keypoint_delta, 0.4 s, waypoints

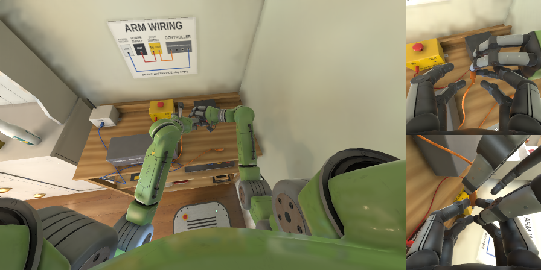R -52 532 449, -88 38 30, -37 -93 8, 7, tips 18 -12 146, 18 11 147, -18 6 146, -18 -6 146. L -72 514 410, 17 65 74, 98 -1 -22, 72, tips 18 44 146, 18 -44 147, -18 -22 147, -18 22 147. Base. Camera 721, 0 85 53, 100 0 0

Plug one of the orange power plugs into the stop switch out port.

R500500500498494501503507500t500506498i500492497m500493497r500507497 L501505503505499500496499501t500500500i500500500m500499500r500501500 B500500500
